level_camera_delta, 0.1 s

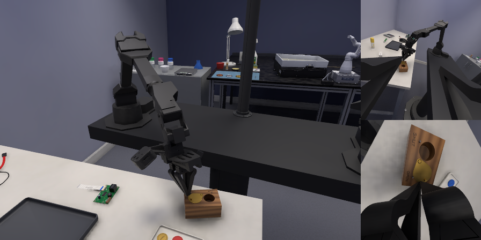R 6 403 447, 18 94 -28, 49 -33 -81, 1. L 346 178 401, -91 16 38, 37 -8 92, 66. Camera 463, -1 41 91, 100 2 0

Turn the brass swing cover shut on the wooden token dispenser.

R501506498500500500500 L500500500500500500500
